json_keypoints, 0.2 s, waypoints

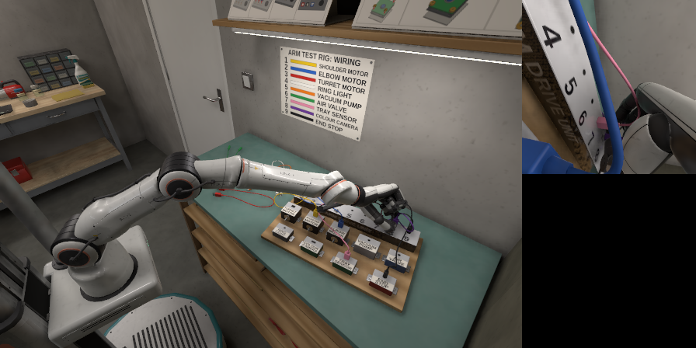R 911 -393 61, 31 -68 -66, 92 38 4, 0, tips 20 53 154, 26 80 158, 9 65 89, -15 61 79, -32 59 72. Base. Camera 273 -674 731, 38 70 -60, 85 -52 -7
{"arm": {"points": [873.4, -311.3, 140.4, 901.8, -396.7, 60.4, 920.3, -389.0, 61.2], "thumb": [19.9, 53.3, 153.9], "index": [25.6, 80.1, 157.7], "middle": [9.4, 64.5, 88.9], "ring": [-14.8, 60.9, 79.3], "little": [-31.7, 59.2, 71.9]}, "base": [0.0, 0.0, 0.000]}

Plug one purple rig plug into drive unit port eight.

{"arm": {"points": [872.9, -312.4, 133.7, 900.8, -397.7, 53.4, 919.3, -390.0, 54.1], "thumb": [27.0, 74.6, 142.5], "index": [30.6, 57.7, 143.8], "middle": [9.3, 64.7, 88.5], "ring": [-15.0, 60.9, 79.1], "little": [-31.0, 59.2, 72.0]}, "base": [-0.1, 0.1, 0.000]}
